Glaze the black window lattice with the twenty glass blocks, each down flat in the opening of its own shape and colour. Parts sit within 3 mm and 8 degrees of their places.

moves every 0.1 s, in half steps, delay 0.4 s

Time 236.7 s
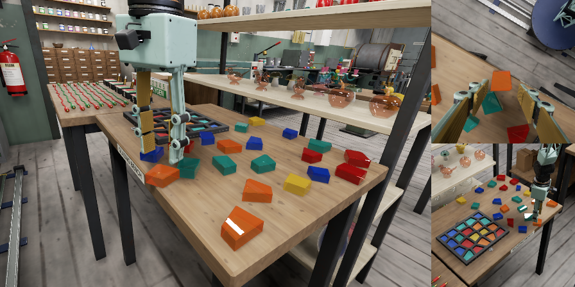C522 R474546360500600500415500552068e444348352

hold
hold
hold
R500500500500500500485
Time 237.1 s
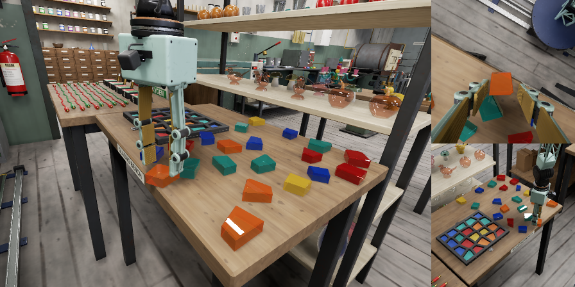C522 R474551360500600500415500553063e447352353

hold
hold
hold
hold
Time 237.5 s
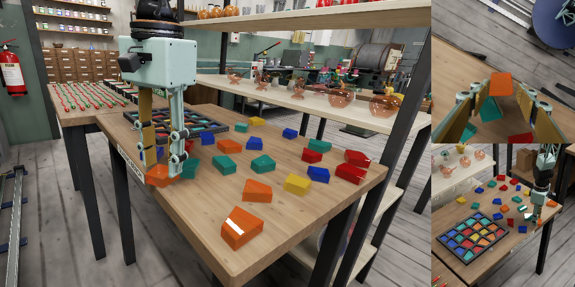C522 R474551360500600500415500553055e447352353

hold
R500500500
hold
hold
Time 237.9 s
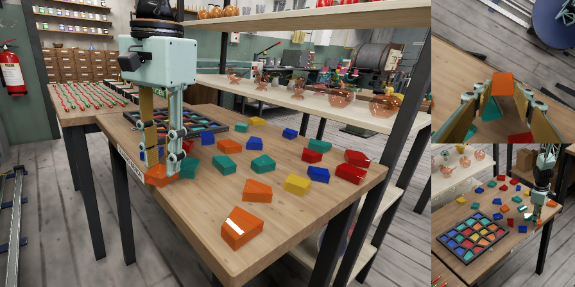C522 R474551360500600500415500553051e447351353

hold
R500502500500500500519
hold
hold
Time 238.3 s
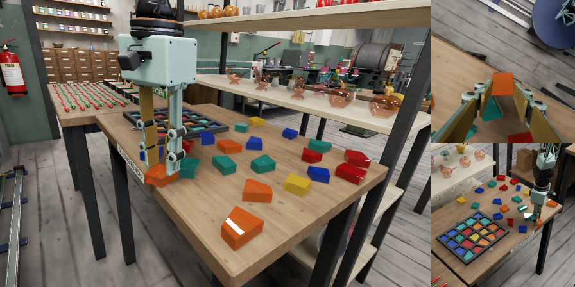C522 R474550360500600500415500553049e447351353

hold
hold
R500488500
R500470500
R498454499
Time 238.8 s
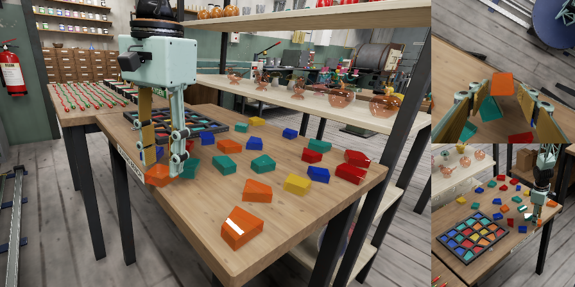C522 R474551360500600500415500553068e447351353

R500446500
R500460500
hold
hold
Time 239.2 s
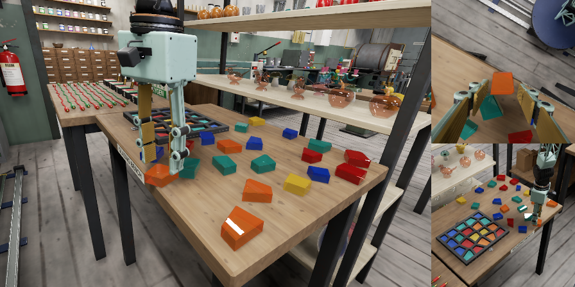C522 R474546360500600500415500553068e443347352

hold
R498502501
R499504502
R498508501
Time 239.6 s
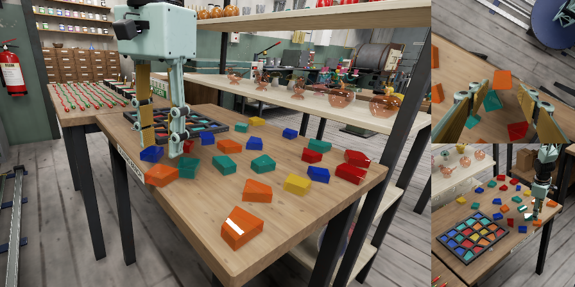C522 R474540360500600500415500553068e439343351

R498510501
R498512501
R500510500
R500506500
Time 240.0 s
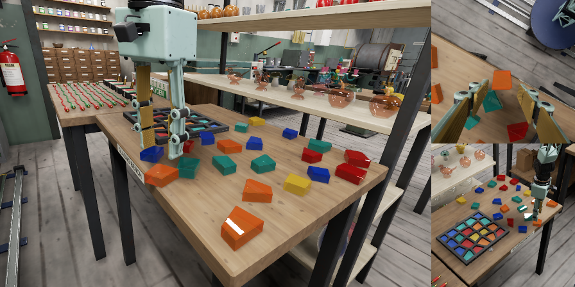C522 R474541360500600500415500553068e439344351

hold
hold
hold
R500516500500502500500
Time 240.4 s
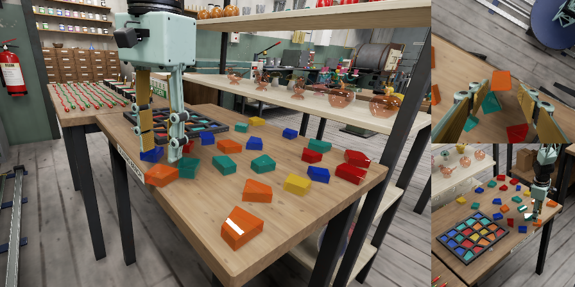C522 R474543360500600500415500553068e441345352

R500532500
R500536500
R500528500500500500495
R500520500
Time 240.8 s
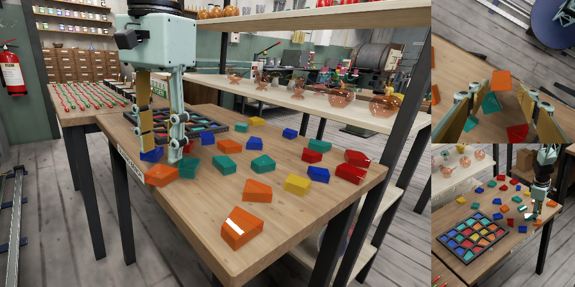C522 R474544361500600500416500554068e442346352

R500512500
R498504499
hold
hold
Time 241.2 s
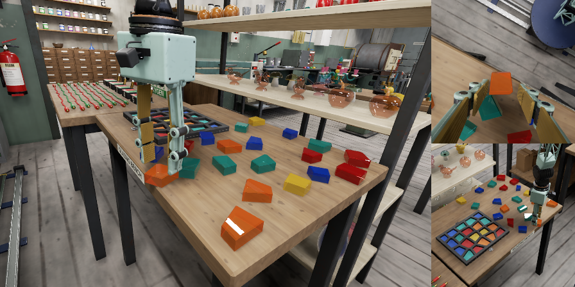C522 R474551361500600500416500554063e447351353

R500500500500500500485
hold
hold
hold
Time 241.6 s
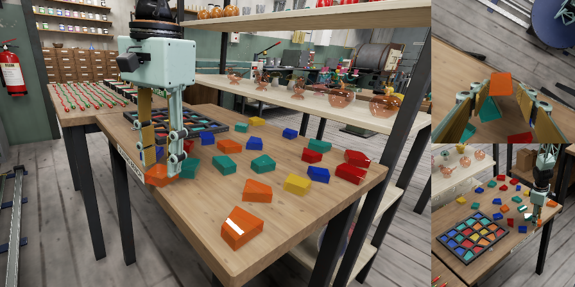C522 R474551361500600500416500554063e447352354

hold
hold
R500500500
hold
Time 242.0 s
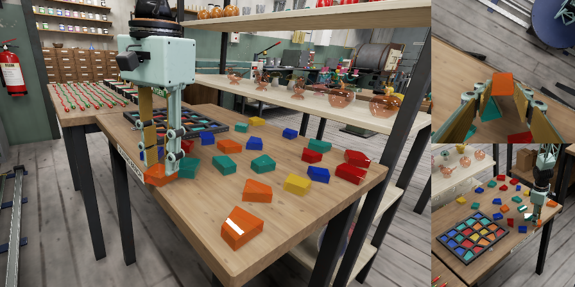C522 R474550361500600500416500554050e447351354

hold
hold
R500502500500500500520
hold
hold
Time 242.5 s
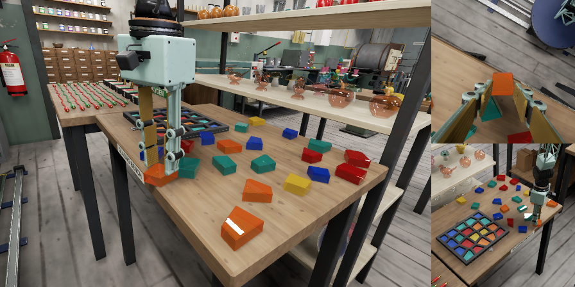C522 R474550361500600500416500554048e447351353

hold
hold
hold
hold
R500488500
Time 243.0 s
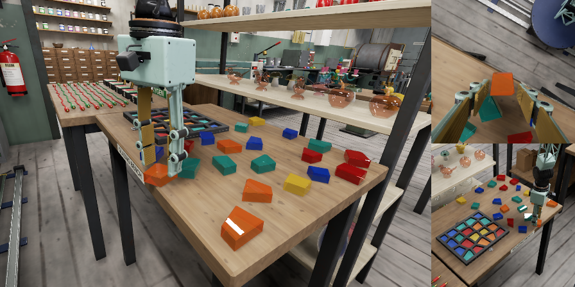C522 R474551361500600500416500554069e447351353

R500470500
R498454499
R500448500
R500460500
hold
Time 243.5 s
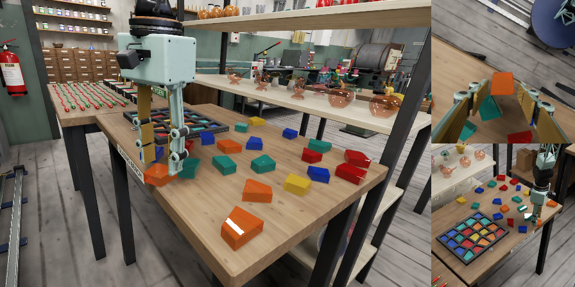C522 R474546361500600500416500554069e445349353

hold
hold
R500502500
R499504502
